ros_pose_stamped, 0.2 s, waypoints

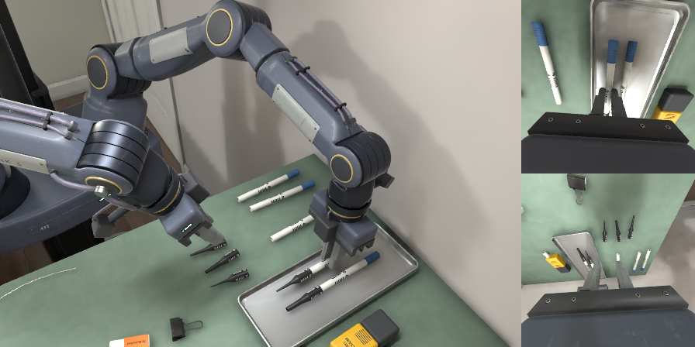R 534 103 155, 8 46 -88, -98 17 0, 28. L 637 278 35, -2 -11 -99, 99 -11 -1, 11. Camera 947 -129 728, -56 45 -70, 64 77 -1
right_pose: {position: {x: 0.5343, y: 0.1033, z: 0.1548}, orientation: {x: -0.623, y: 0.744, z: 0.156, w: 0.185}}
right_gripper: {position: 0.0279}
left_pose: {position: {x: 0.6368, y: 0.2785, z: 0.0346}, orientation: {x: 0.744, y: 0.665, z: -0.044, w: 0.035}}
left_gripper: {position: 0.0109}

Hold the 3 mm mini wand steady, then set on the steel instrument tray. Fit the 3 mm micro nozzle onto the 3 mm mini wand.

right_pose: {position: {x: 0.5342, y: 0.1035, z: 0.1547}, orientation: {x: -0.623, y: 0.744, z: 0.157, w: 0.185}}
left_pose: {position: {x: 0.6361, y: 0.2787, z: 0.0218}, orientation: {x: 0.745, y: 0.665, z: -0.042, w: 0.036}}
left_gripper: {position: 0.0000}
